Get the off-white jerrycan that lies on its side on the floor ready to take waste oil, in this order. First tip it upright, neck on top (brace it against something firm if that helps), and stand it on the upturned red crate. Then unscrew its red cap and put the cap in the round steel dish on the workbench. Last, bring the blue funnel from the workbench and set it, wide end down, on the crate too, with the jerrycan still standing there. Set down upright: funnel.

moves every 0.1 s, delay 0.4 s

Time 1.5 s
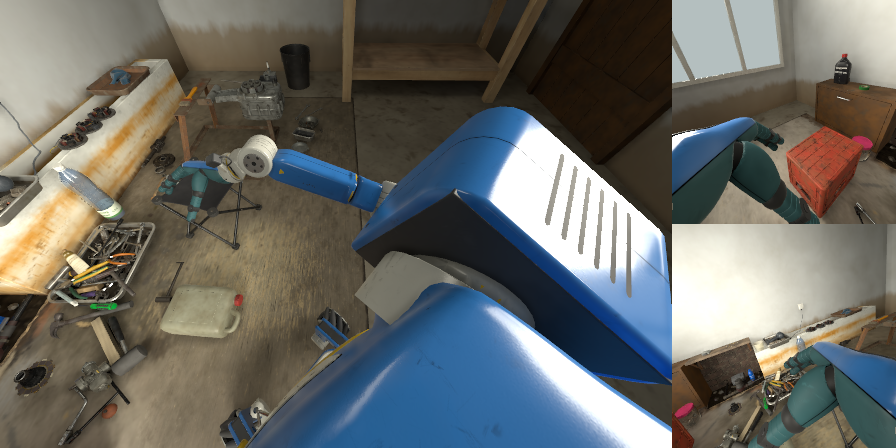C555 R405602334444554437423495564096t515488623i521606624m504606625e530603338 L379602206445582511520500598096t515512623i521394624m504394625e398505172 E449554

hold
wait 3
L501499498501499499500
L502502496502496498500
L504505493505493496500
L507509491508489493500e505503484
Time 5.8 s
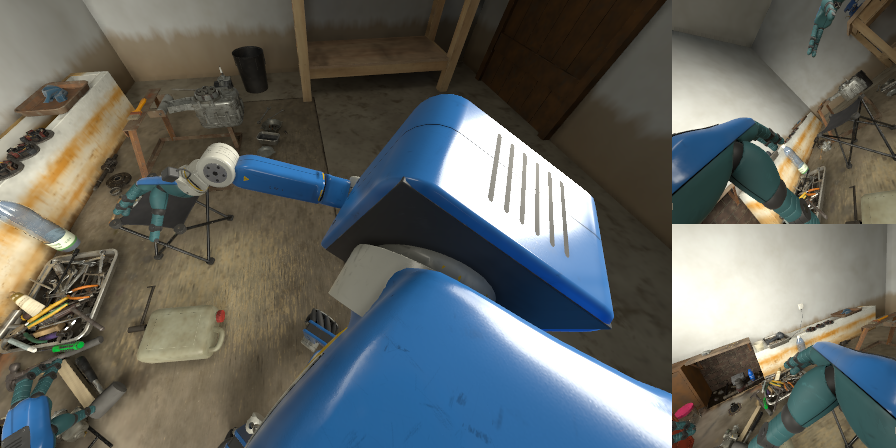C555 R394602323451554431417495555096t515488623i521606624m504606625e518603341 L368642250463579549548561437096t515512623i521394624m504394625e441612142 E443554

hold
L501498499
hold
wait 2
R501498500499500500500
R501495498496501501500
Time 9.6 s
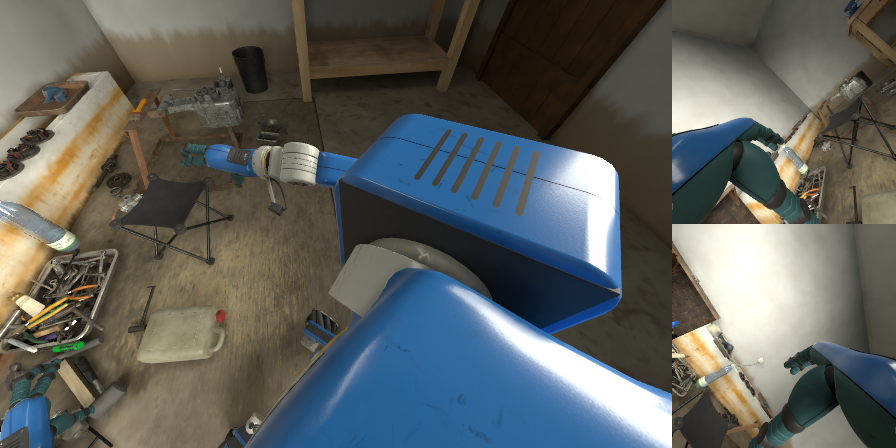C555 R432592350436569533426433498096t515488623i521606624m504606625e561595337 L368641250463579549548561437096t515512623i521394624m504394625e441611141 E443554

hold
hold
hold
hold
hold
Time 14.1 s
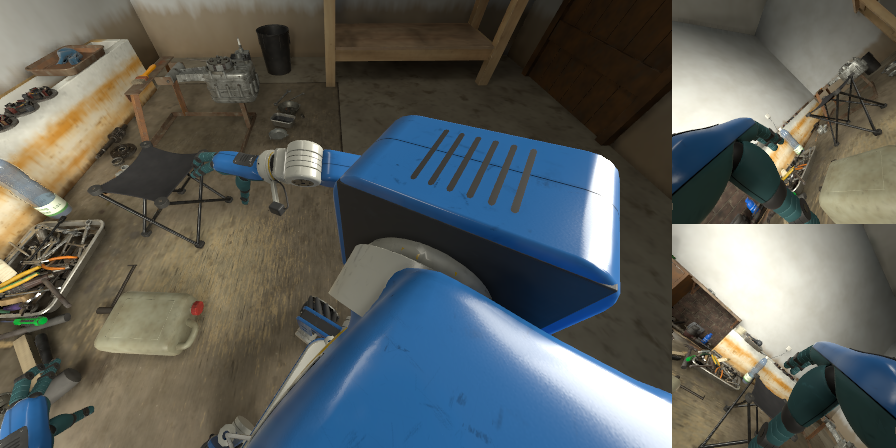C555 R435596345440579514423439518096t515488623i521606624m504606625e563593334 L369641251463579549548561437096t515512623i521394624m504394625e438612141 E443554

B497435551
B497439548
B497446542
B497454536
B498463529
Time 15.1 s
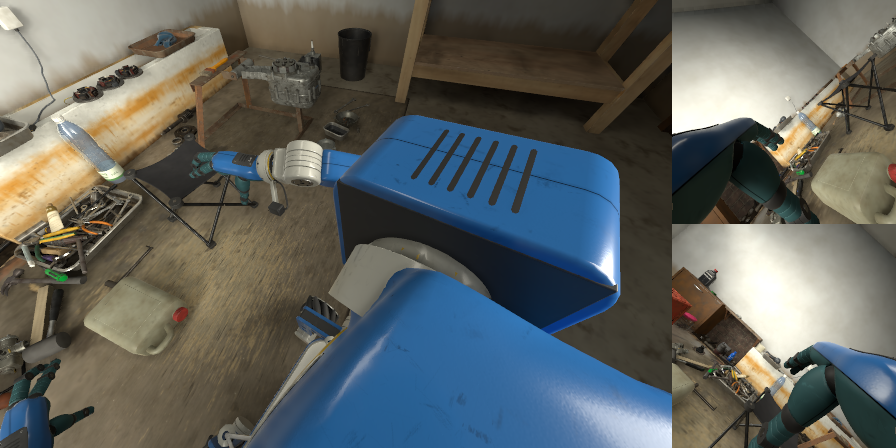C555 R435596344440579513423438518096t515488623i521606624m504606625e562593335 L368641250463579549548561437096t515512623i521394624m504394625e440612141 E443554

hold
hold
E504499
E522496
R500498499 E552492
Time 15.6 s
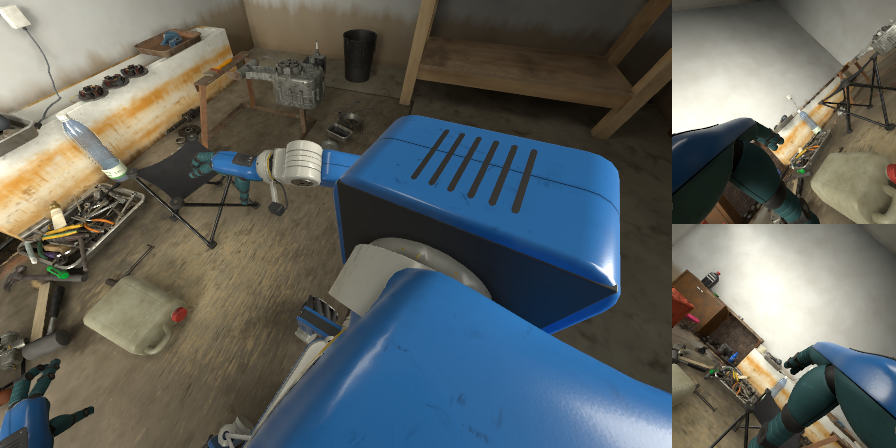C555 R435596344440579514423439518096t515488623i521606624m504606625e563593337 L368641250463579549548561437096t515512623i521394624m504394625e442612142 E443554

E587487
E617482
E639479
E649477
E648477
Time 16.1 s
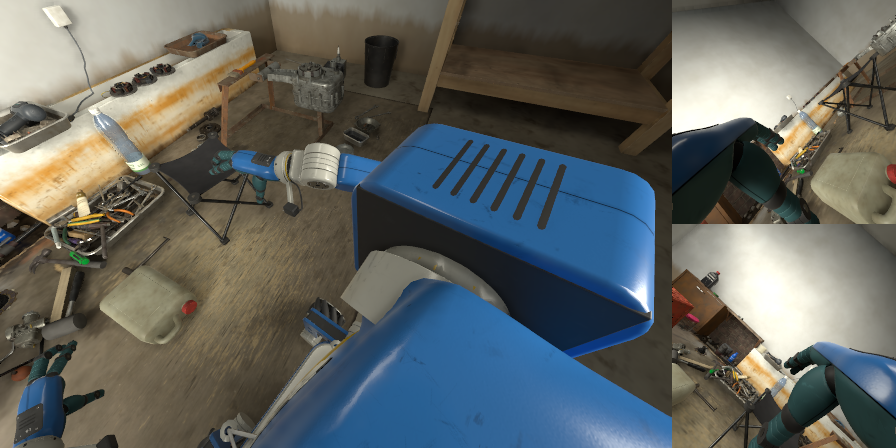C554 R448597351442579520426439526096t515488623i521606624m504606625e575594329 L371642265469579553540561432096t515512623i521394624m504394625e432612149 E449553

E632480
E606484
E571489
hold
hold
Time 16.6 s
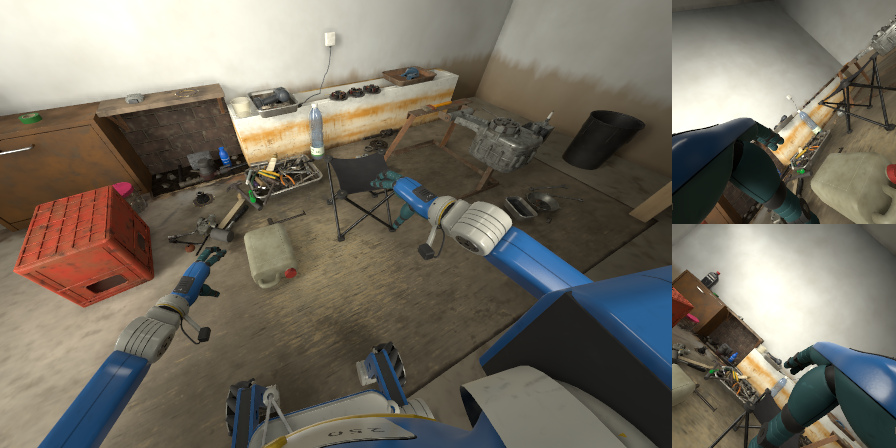C547 R541599353470579554462439569096t515488623i521606624m504606625e621596253 L426644340512579560485561422096t515512623i521394624m504394625e395614213 E491547

hold
hold
hold
hold
hold
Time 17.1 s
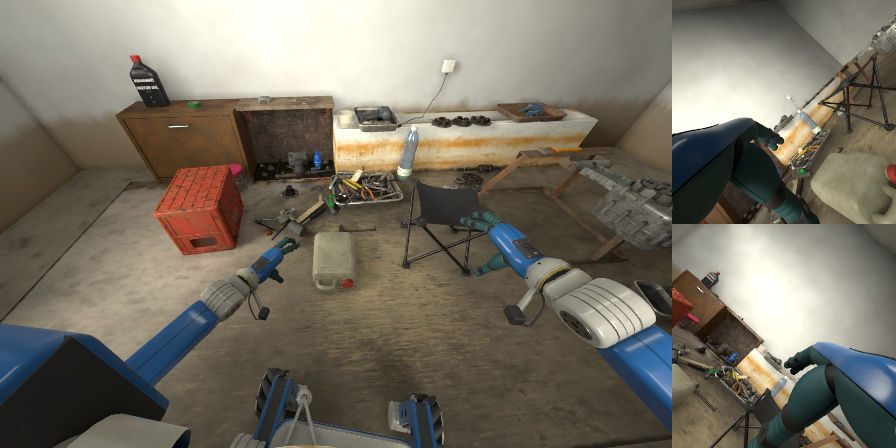C545 R577600334488579560485439577096t515488623i521606624m504606625e623597214 L464645357530579554462561431096t515512623i521394624m504394625e395615245 E509544

Le496497503
Le491492506
Le488489509
Le487487511
Le487487511
Le488486512
Le488486512
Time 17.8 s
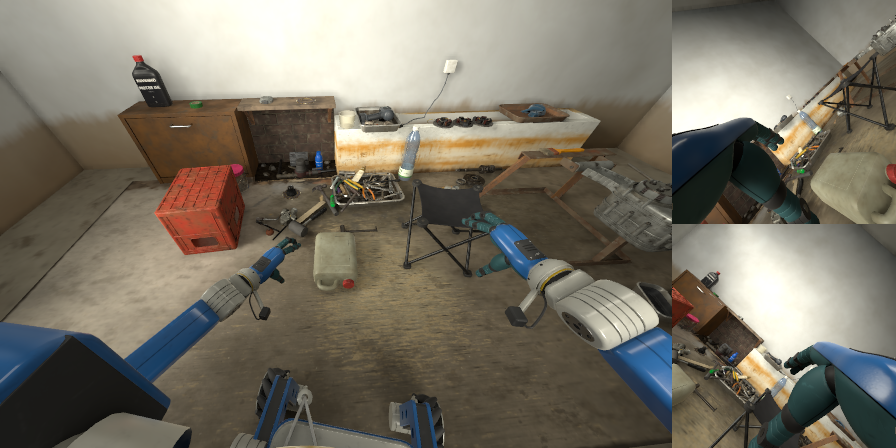C545 R577600334488579560485439577096t515488623i521606624m504606625e623597214 L464645357530579554462561431096t515512623i521394624m504394625e393614247 E509544

Le489485513
Le489484514
Le489483515
Le489481517
Le489479519
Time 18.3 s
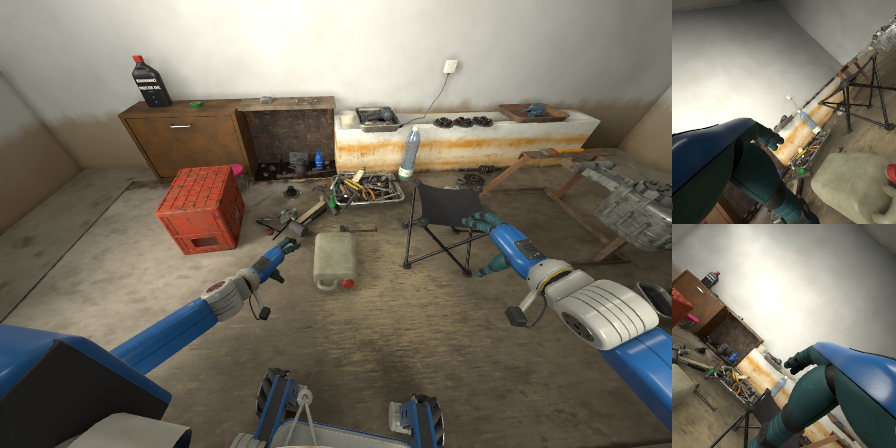C545 R577600334488579560485439577096t515488623i521606624m504606625e623597214 L464645357530579554462561431096t515512623i521394624m504394625e387608252 E509544

Le490477522
Le490475524
Le492472526
L506503501500497500500t500491501i500509501m500509500e500483526
L520514504501490500500t500489501i500512501m500512500e517511523
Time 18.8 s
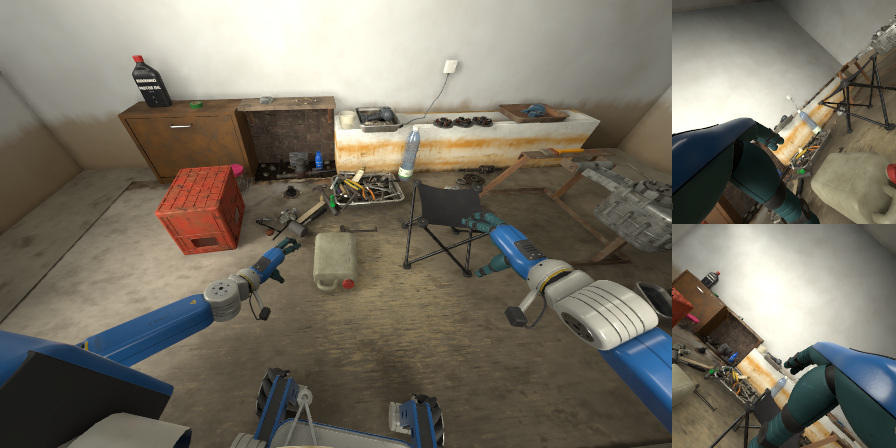C545 R577600334488579560485439577096t515488623i521606624m504606625e623597214 L464645357530579554462561431096t515512623i521394624m504394625e382599260 E509544

L534526506501484499500t500487501i500513501m500512500e535540518
L540530508501481499500t500488500i500511500m500512500
L541530508501480500500t500488500i500511500m500512500
L541530508501480500500t500488500i500510500m500512500
L538532506501481500500t500488500i500511500m500512500e563542503
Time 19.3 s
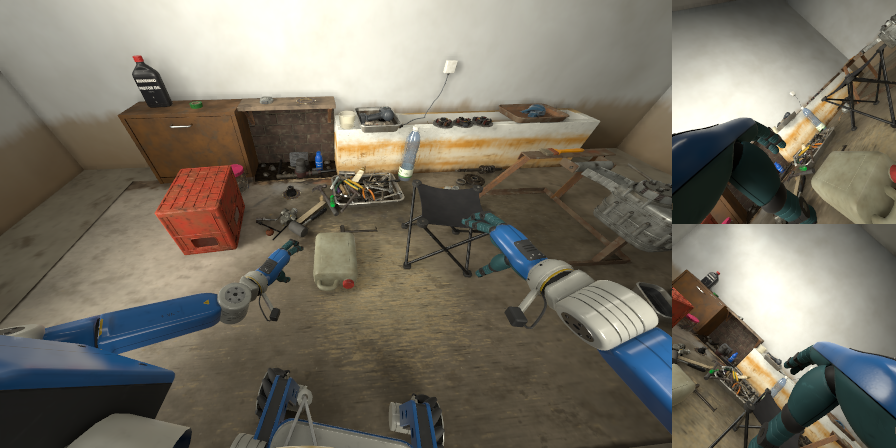C545 R577600334488579560485439577096t515488623i521606624m504606625e623597214 L469649358525578557468562429084t515503624i521405626m504403625e381592272 E509544

L532533504501484500500t500489500i500512500m500512500e558532502
L524535501501488500500t500491500i500512500m500512500e550523499
L516538497501493500500t500492500i500506500m500505500e539516496
L509542493500496500500t500497500i500504500m500504500e530511496
L503544491t500497500e523504504
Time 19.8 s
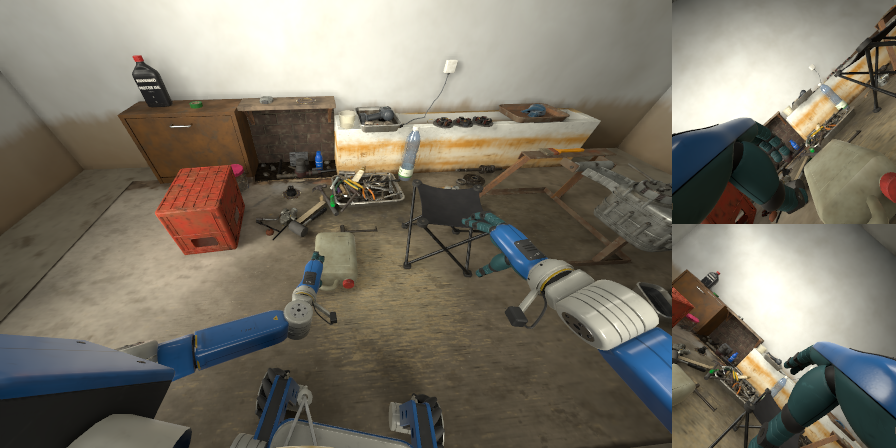C545 R577600334488579560485439578096t515488623i521606624m504606625e622597214 L487665362506577563494564423048t515485625i521422626m504422625e409617276 E509544

L501539491t500498499i500504499e518499511
L499524495t500498500i500501500e511497512
L499511498e506498508
L499503500e502499504
L500501500
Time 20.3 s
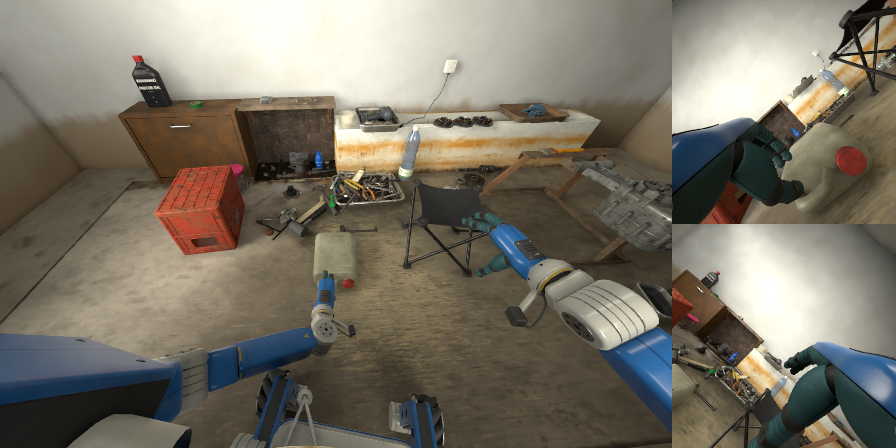C545 R577600334488579560485439577096t515488623i521606624m504606625e622597214 L493686360499577564501564423030t515476625i521431626m504431625e428624275 E509544

L500501500500500500500
hold
hold
hold
L501507507
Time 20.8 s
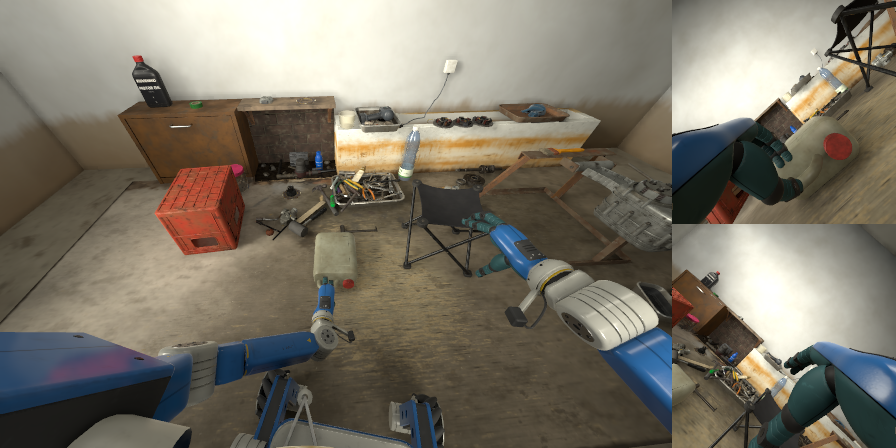C545 R577600334488579560485439577096t515488623i521606624m504606625e622597214 L493691359499577564501564423028t515475625i521432626m504431625e431623279 E509544

L502516514500499500500
L502519516
L501516514
L500515513
L500514513
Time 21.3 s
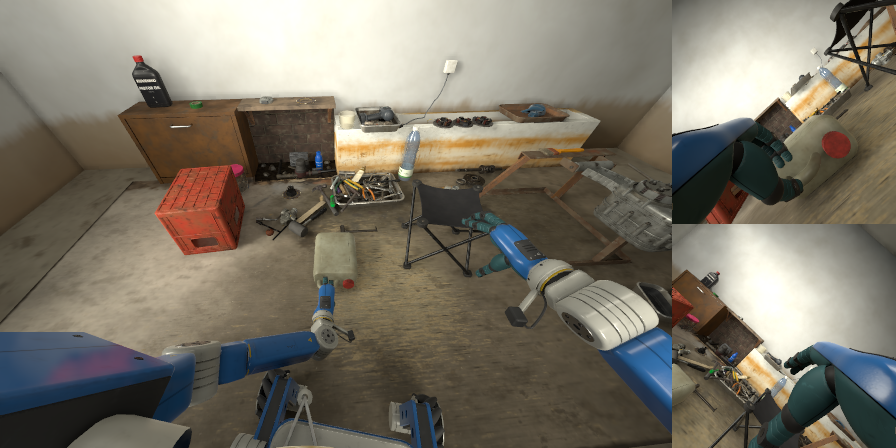C545 R577600334488579560485439577096t515488623i521606624m504606625e622597214 L493694361499577564501564423028t515475625i521432626m504431625e433624279 E509544

L500509508
hold
hold
Lt500495500i500506500m500505500
hold
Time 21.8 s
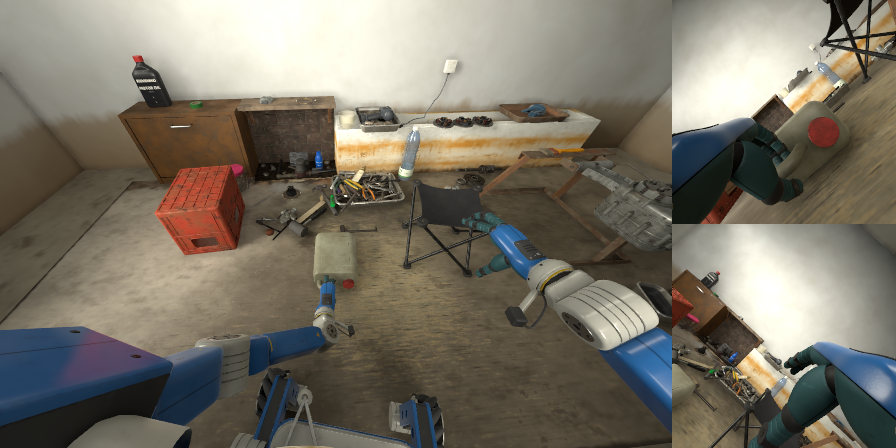C545 R577600334488579560485439577096t515488623i521606624m504606625e622597214 L493702368499577564502564424028t515475625i521432626m504432625e446623282 E509544

Lt500495500i500507500m500505500
Lt500495500i500507500m500499500
Lt500495500i500507500m500499500
Lt500495500i500502499
Lt500495500
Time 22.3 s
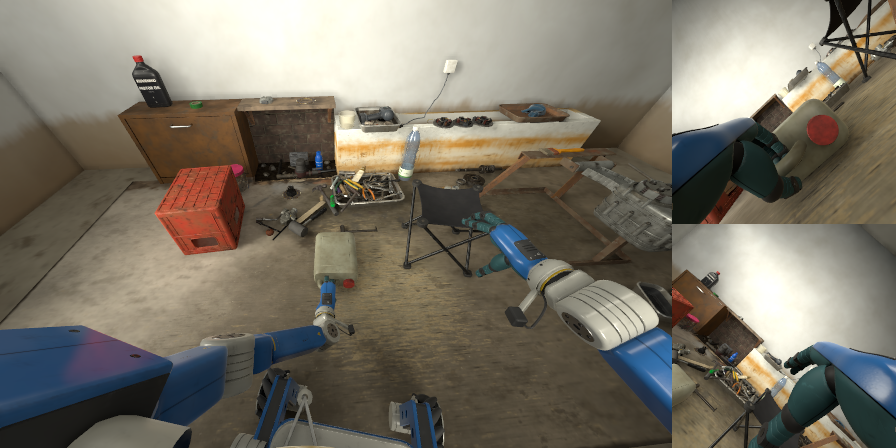C545 R577600334488579560485439577096t515488623i521606624m504606625e622597214 L494703368499577564502564423020t515471625i521437626m504435626e448623283 E509544

Lt499495500
Lt499495500
Lt500495500
Lt500498499i500503499m500501499
Lt501495498i500505499m500503499
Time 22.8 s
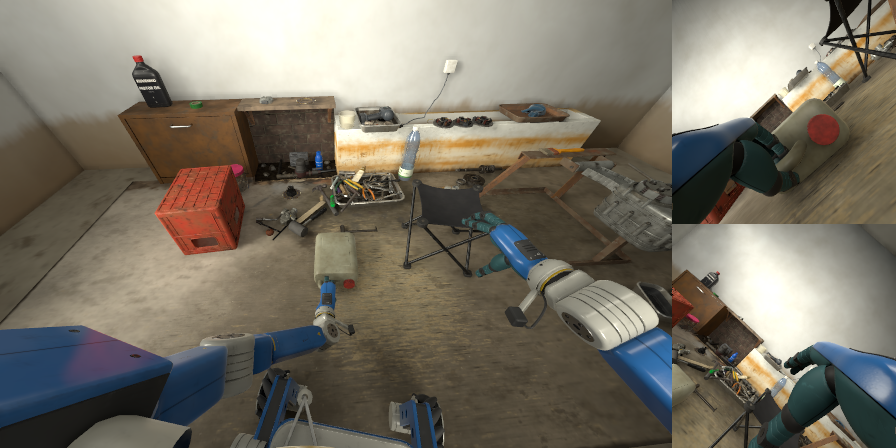C545 R577600334488579560485439577096t515488623i521606624m504606625e622597214 L494703368499577564502564423012t516464625i521439626m504435625e448623283 E509544

Lt501491497i500508498m500504499
Lt501490496i499508497
Lt501489496
hold
Lt501491497i500507498
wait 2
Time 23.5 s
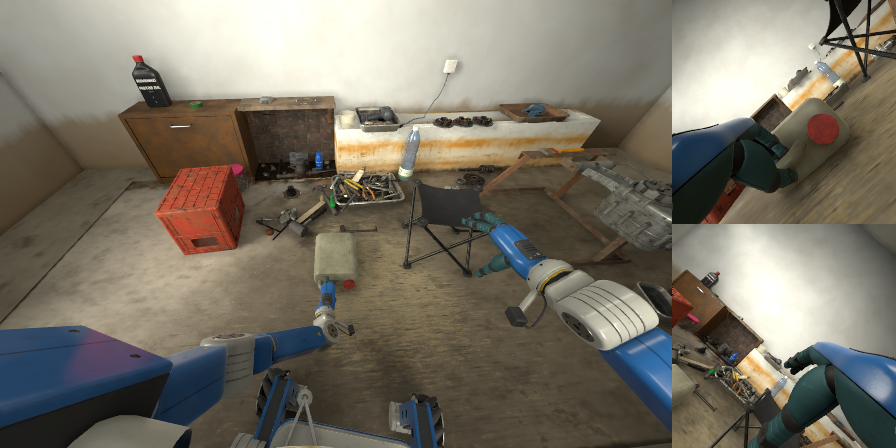C545 R577600334488579560485439577096t515488623i521606624m504606625e622597214 L494703368499577564502564423006t515460624i521441625m504438625e448623282 E509544

L500479500
L499460500499500500500
L498446502498500500500e449493505
L500444505498501500500e460490508
L500442511498501500500e469487511
L500444517498500499500e477486513
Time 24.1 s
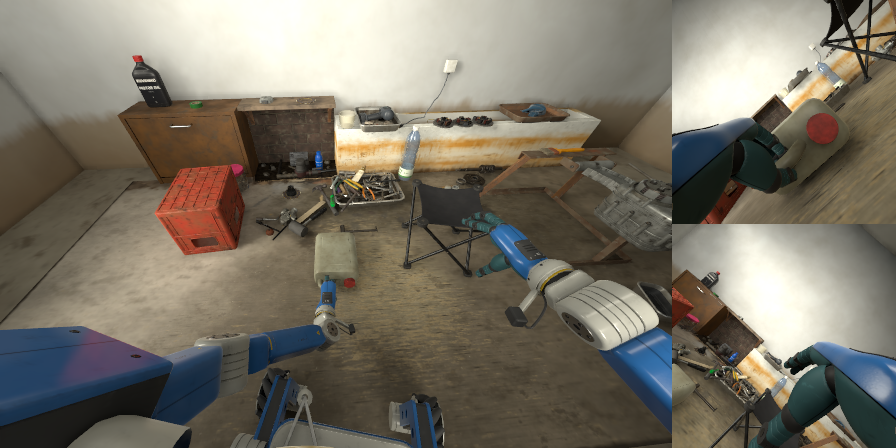C545 R577600334488579560485439577096t515488623i521606624m504606625e622597214 L494698368499577564502564423004t515459624i521441625m504439625e446623282 E509544

L500447524498500499500e485484518
L500451530498500500500e491483521
L499456536498500500500e497481523
L499461542498500500500e503480526
L499469548498500500500m500501500e510479527
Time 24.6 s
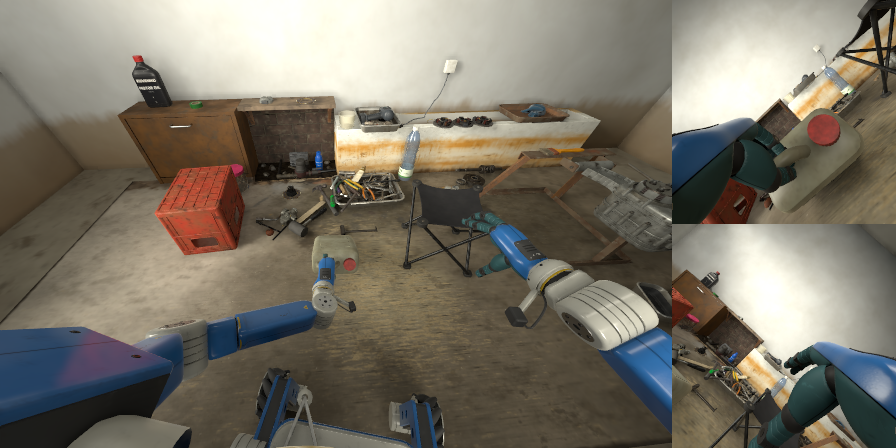C545 R577600334488579560485439577096t515488623i521606624m504606625e622597214 L493671373499580561502561420001t515457623i521443625m504439624e426618286 E509544

L499478551498500500500t500496499e516480527
L499487554498500500500e524480526
L499496554497501500500
L499499540i500505499
L499499519
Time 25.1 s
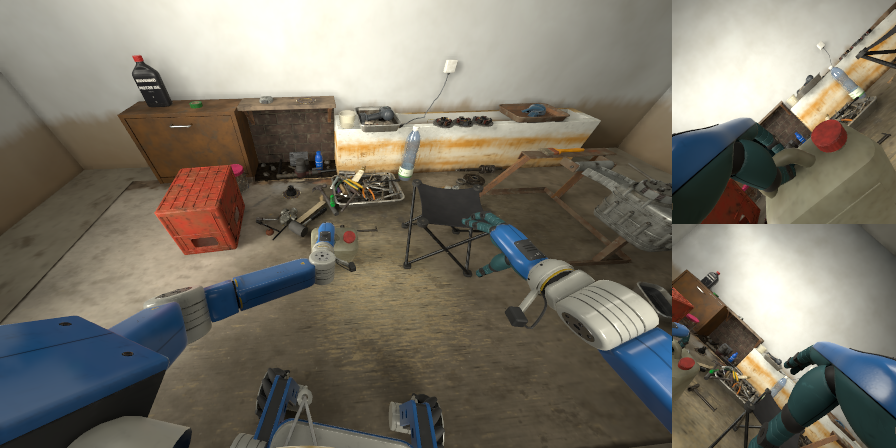C545 R577600334488579560485439577096t515488623i521606624m504606625e622597214 L493653393498582557502557418000t515455623i521444624m504440624e426608298 E509544

Lt501495498
Li499505498m500501499
hold
Lm500501500
hold
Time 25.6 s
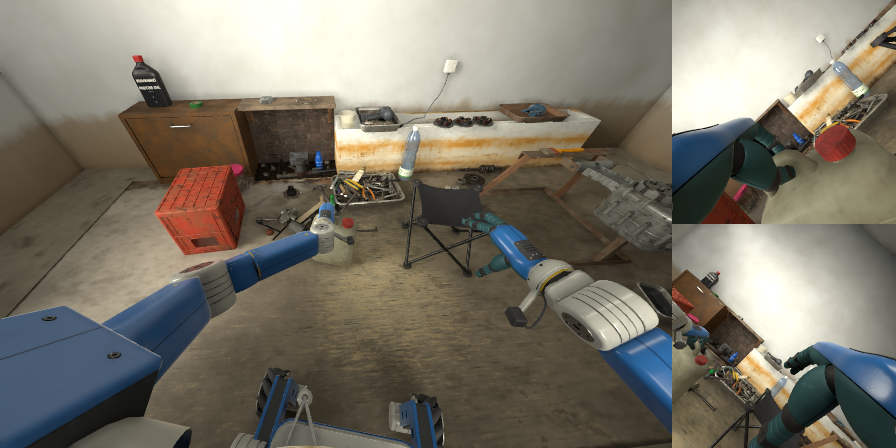C545 R577600334488579560485439577096t515488623i521606624m504606625e622597214 L493652412499584554501554416000t515456623i522444625m504440624e437601308 E509544

L500499500
Lt502495499
L500499500
Li500505498
Li500506498
L500499499
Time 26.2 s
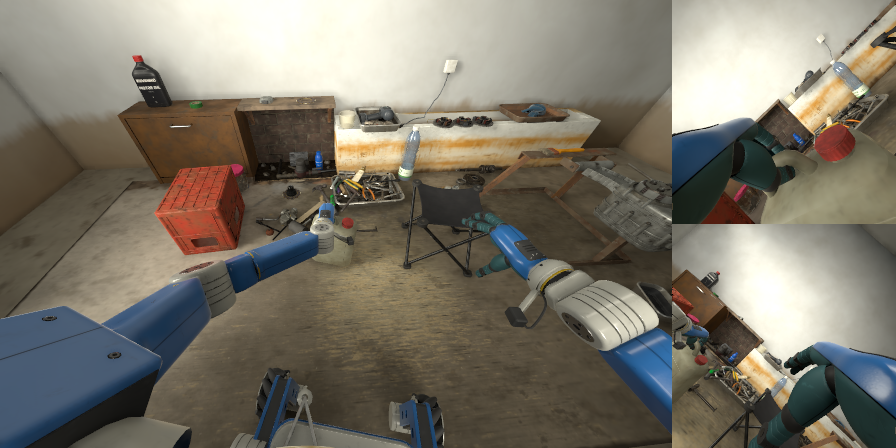C545 R577600334488579560485439577096t515488623i521606624m504606625e622597214 L493652412499584555501555416000t514455623i521445624m504441624e437601308 E509544

L501496498t501497499i499504499
L503487494t500499500i500501500
L506477491t500501500i500499500m500499500
L508472487500501500500t500501500m500502500
L511474483500504500500m500503500
L515479477500509500500e481496499
L519483471500513499500t501498499e479496498
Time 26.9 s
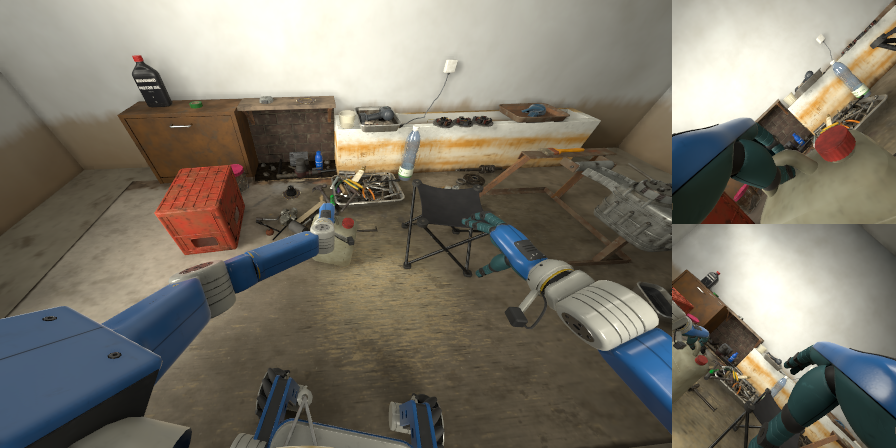C545 R577600334488579560485439578096t515488623i521606624m504606625e622597213 L493651411499584554501554416000t515455623i521444625m504441624e436601308 E509544

L522487466500516499500t501497499e479497496
L524489464500518500500e480497495
L524490464500518500500t500496499e482496497
L524490464500518500500
L525489464500519500500t500496498
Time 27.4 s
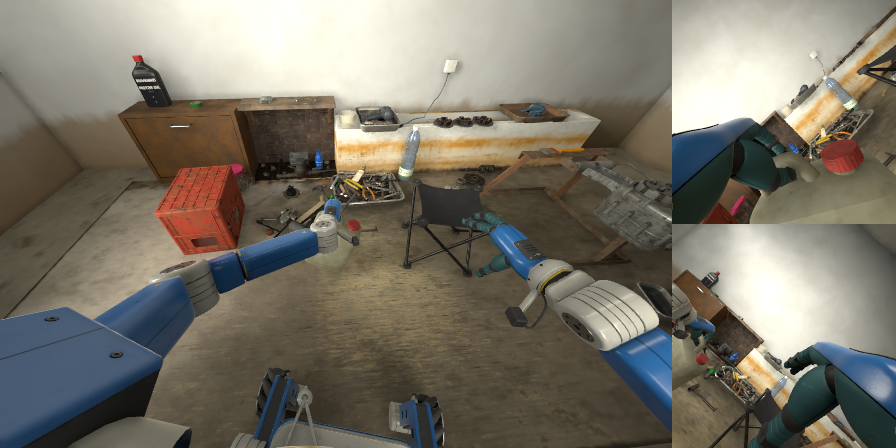C545 R577600334488579560485439577096t515488623i521606624m504606625e622597214 L500640401505584554492555417000t514458624i521443625m504444624e428599307 E509544

L523489465500518500500t500496498
L521489469500515499500
L517490475500512499500
L514490481499508500500
L510491485499506500500
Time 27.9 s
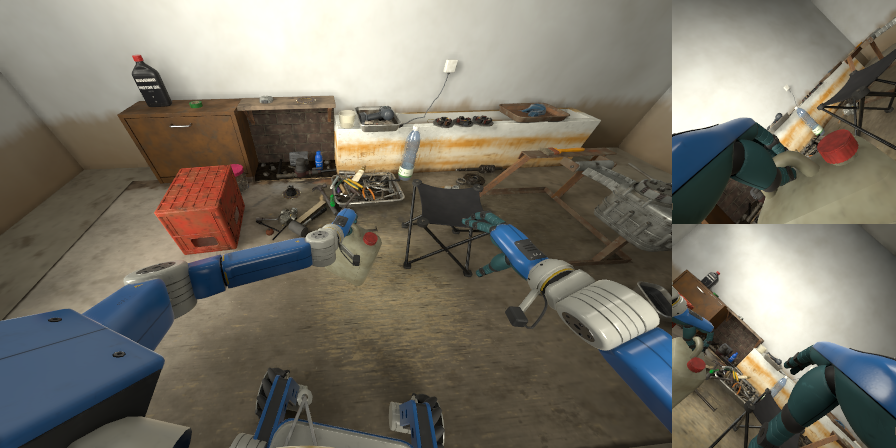C545 R577600334488579560485439577096t515488623i521606624m504606625e622597214 L513636383521584550467555423000t515457623i521442625m504444624e419597305 E509544

L505494491500503500500
Li499501499
hold
hold
hold
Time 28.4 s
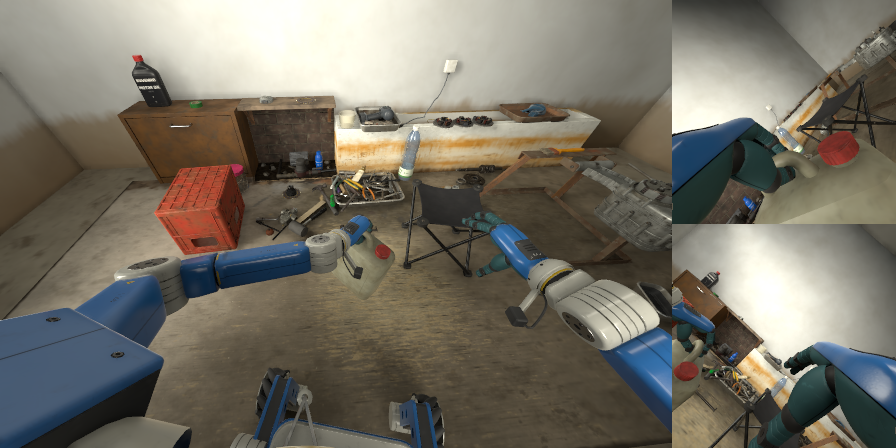C545 R577600334488579560485439577096t515488623i521606624m504606625e622597214 L522632371531584545453554431000t515456622i521442625m504444624e417595306 E509544

Lt501497500
Li501500500
hold
hold
Li500501500
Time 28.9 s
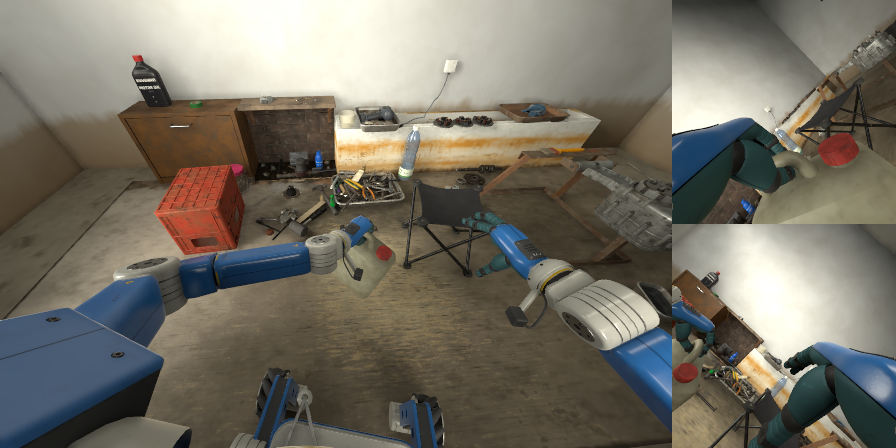C545 R577600334488579560485439577096t515488623i521606624m504606625e622597214 L522631370531584545452555431000t514456622i520443624m504444624e416595306 E509544

hold
Li500502500
hold
hold
Lt500497498
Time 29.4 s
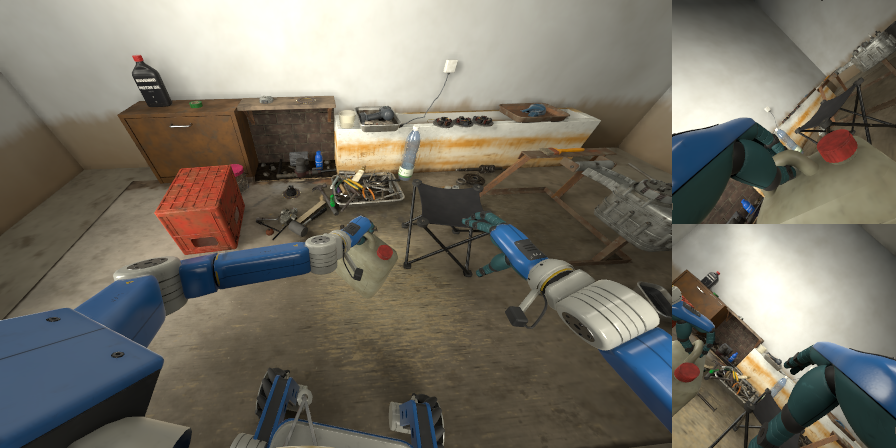C545 R577600334488579560485439577096t515488623i521606624m504606625e622597214 L522631370531584545452555431000t515456623i521442624m504444624e416595306 E509544

hold
Li499502499
hold
hold
Lt500497499
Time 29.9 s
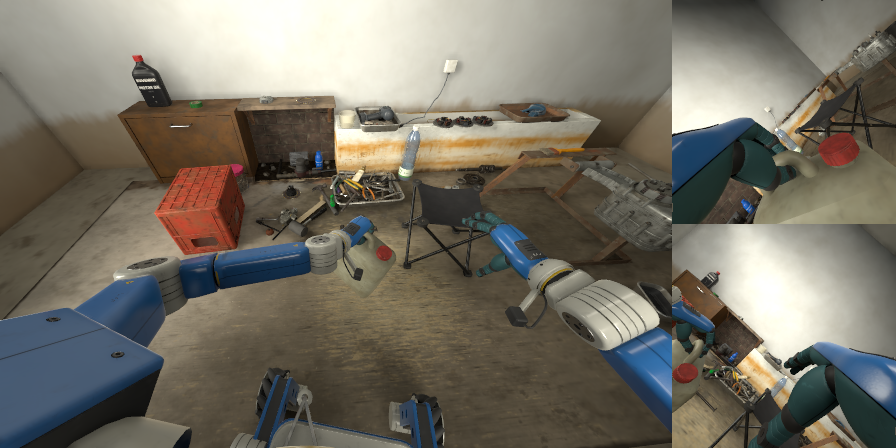C545 R577600334488579560485439577096t515488623i521606624m504606625e622597214 L522631370531584545452555431000t515456623i522442625m504444624e416595306 E509544

hold
Li500501500
hold
hold
hold
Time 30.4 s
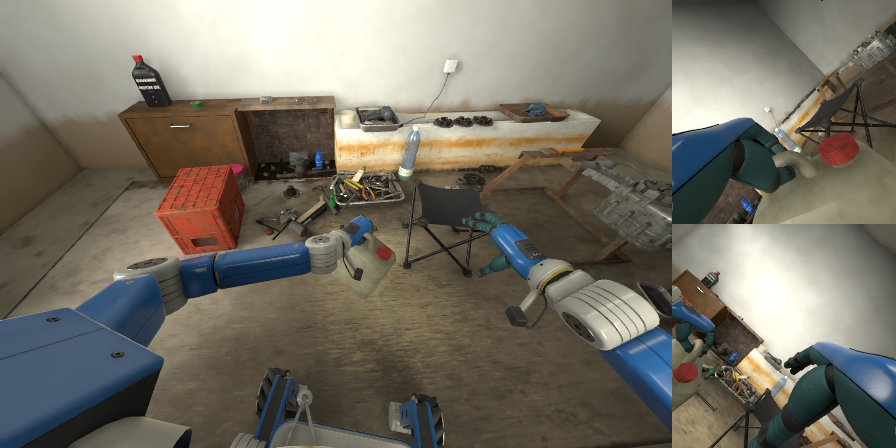C545 R577600334488579560485439577096t515488623i521606624m504606625e622597214 L522631370531584545452555431000t515456622i521443624m504444624e416595306 E509544

hold
hold
hold
Lt500497500i501501500
hold
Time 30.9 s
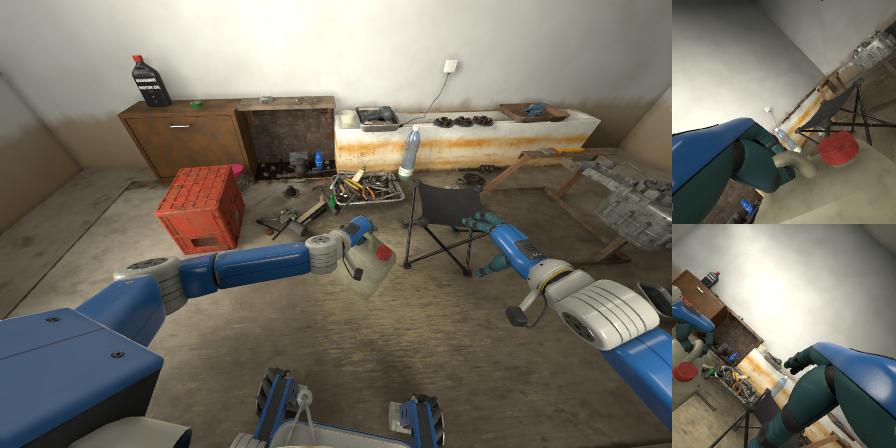C545 R577600334488579560485439577096t515488623i521606624m504606625e622597214 L522631370531584545452555431000t514456622i521443625m504444624e416595306 E509544

hold
Lt501497499
hold
Li499502499
hold
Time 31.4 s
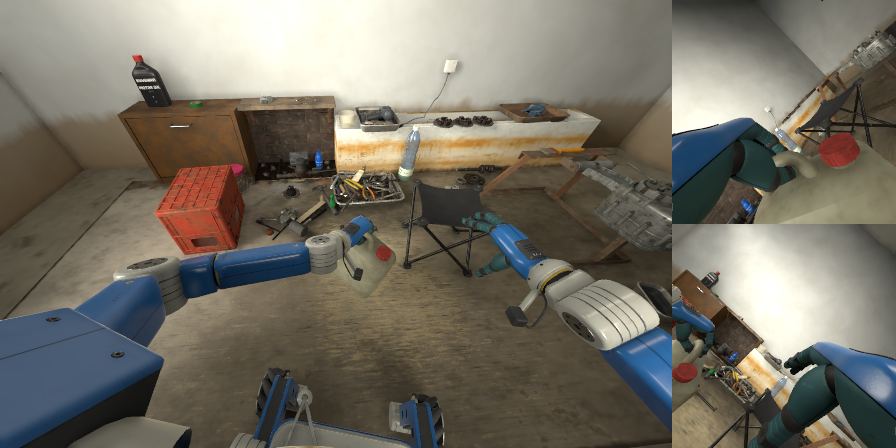C545 R577600334488579560485439577096t515488623i521606624m504606625e622597214 L522631370531584545452555431000t514456623i522442625m504444624e416595306 E509544

Lt501497498
hold
hold
hold
hold
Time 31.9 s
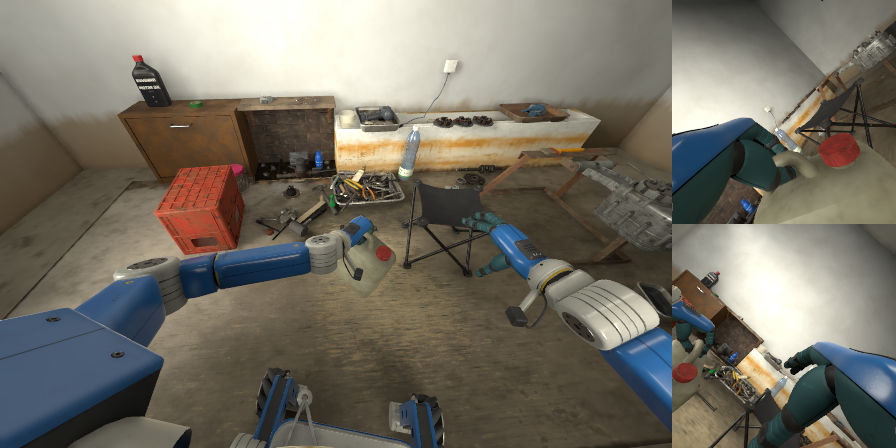C545 R577600334488579560485439577096t515488623i521606624m504606625e622597214 L522631370531584545452555431000t515457623i521443624m504444624e416595306 E509544

Li500501500
hold
hold
Lt500497500
Li500500499
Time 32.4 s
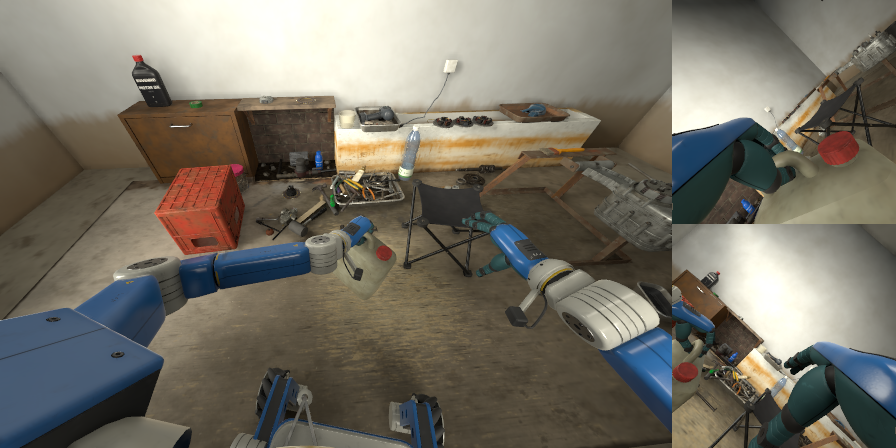C545 R577600334488579560485439577096t515488623i521606624m504606625e622597214 L522631370531584545452555431000t515456622i521443624m504444624e416595306 E509544

hold
Lt500496499
hold
Li500501500
hold
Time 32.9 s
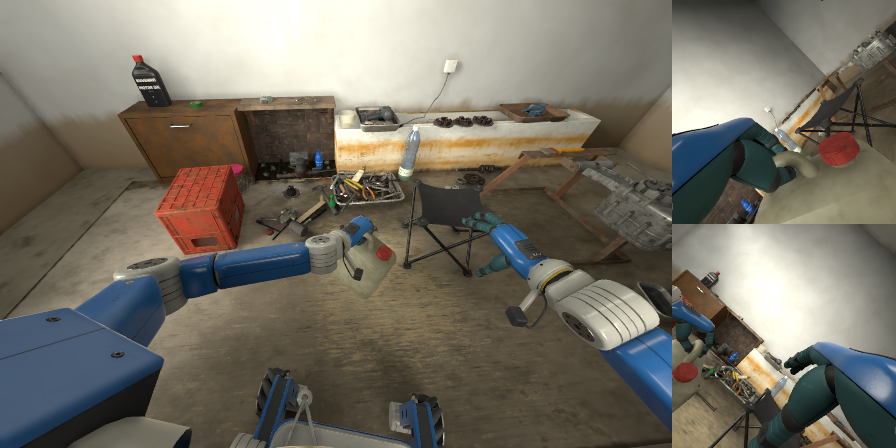C545 R577600334488579560485439577096t515488623i521606624m504606625e622597214 L522631370531584545452555431000t515457623i521443624m504444624e416595306 E509544

hold
hold
Lt500497498i500502500
hold
R500497499 L500496500e500495503
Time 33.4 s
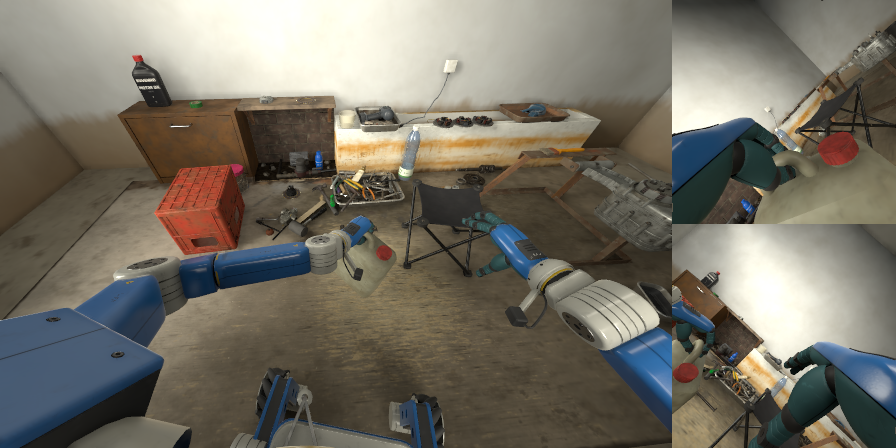C545 R577600334488579560485439577096t515488623i521606624m504606625e622597214 L522631370531584545452555431000t515456623i521442624m504444624e416595306 E509544

R500494499e500495500 L500493500e500491503
R500489500e500490500 L499488500e500488501
R499484500e499485500 L499483499t501498499e500484500
R499479500e499481500 L500478499e500480500
R499474499e500477501 L500473499t501498500e500476501
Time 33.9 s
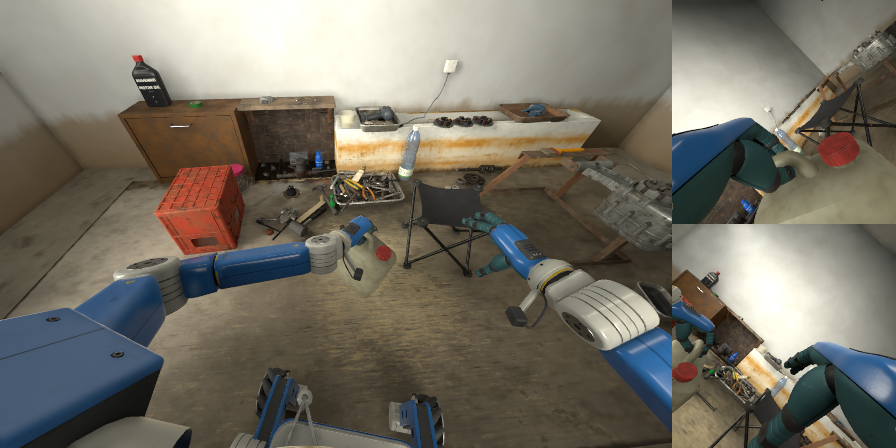C545 R577600334488579560485439577096t515488623i521606624m504606625e622597214 L522631370531584545452555431000t514456622i521443625m504444624e416595306 E509544

R500470499e502474502 L500469499e499474502
R500471499e502475502 L499470500e499475502
R500474499e501477501 L500474500e500477501
R499476500e500478501 L500477500t500496499i499501500e500478500
R499476500e500478501 L500476499e500478500
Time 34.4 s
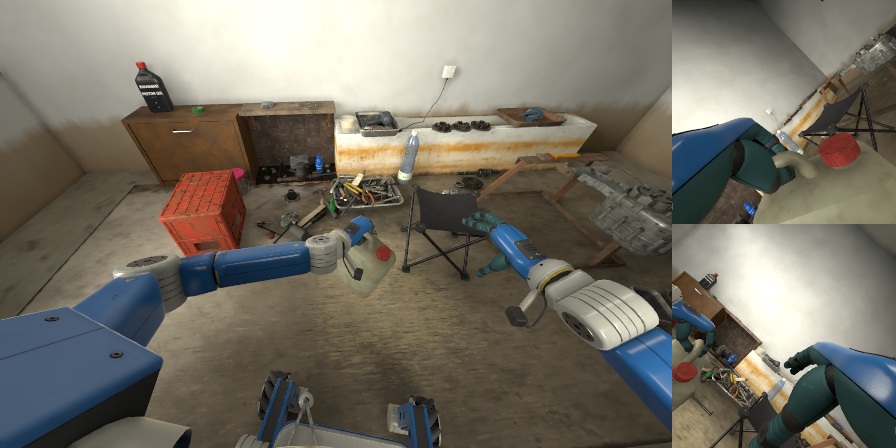C545 R577600334488579560485439577096t515488623i521606624m504606625e622597214 L522631370531584545452555431000t515456622i521443625m504444624e416594306 E509544

R499476500e500478501 L499475499e499477500
R500477499e500478500 L499476499e500478500
R500476499e500478500 L499475500e500477500
R500477499e500478500 L500476499e500478500
R499477499e499479500 L500476499i501502499e500478500
